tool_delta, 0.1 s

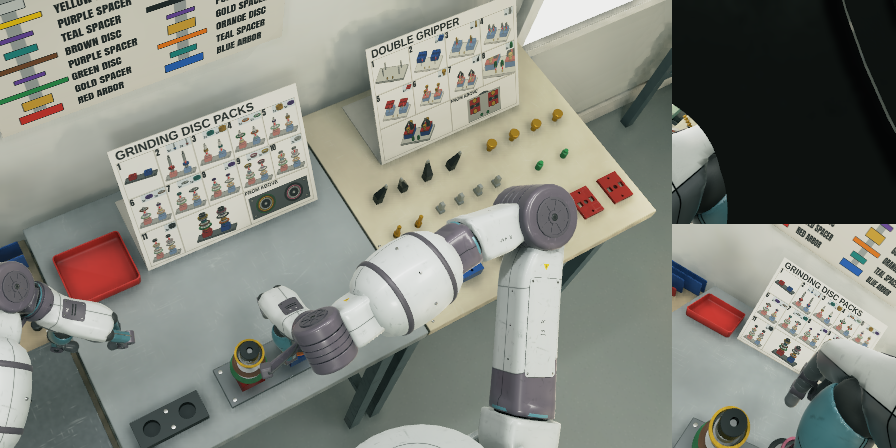R 53 1446 558, 0 100 -1, -42 1 91, 49, tips 22 11 153, 22 105 155, 9 54 93. L -276 1461 525, 0 100 0, -99 0 -10, 29, tips 24 -24 133, 25 -92 135, 9 -54 92. Base. Camera 1676, 10 87 48, 99 -11 0

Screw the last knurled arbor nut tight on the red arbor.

R472494471501500483501t500500500i500500500m500500500 L499500500500500500499t500500500i500500500m500500500 B500500500
